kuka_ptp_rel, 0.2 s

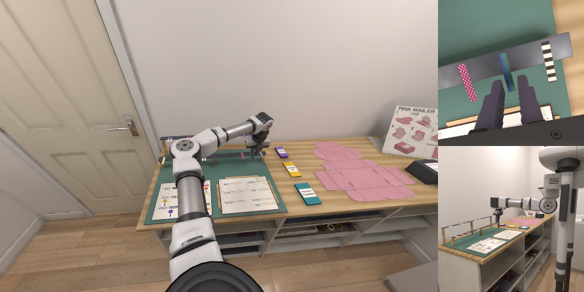R joints -17 93 91 80 97 84 -62, 833 -236 949, 19 -1 -98, -2 -100 1, 18. Torso joints 675. Base. Camera 256 -6 1478, 78 -5 -63, -7 -100 0

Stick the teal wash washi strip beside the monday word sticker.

PTP_REL {A1 0.42, A2 0.10, A3 0.18, A4 -0.55, A5 0.23, A6 0.06, A7 -0.79}
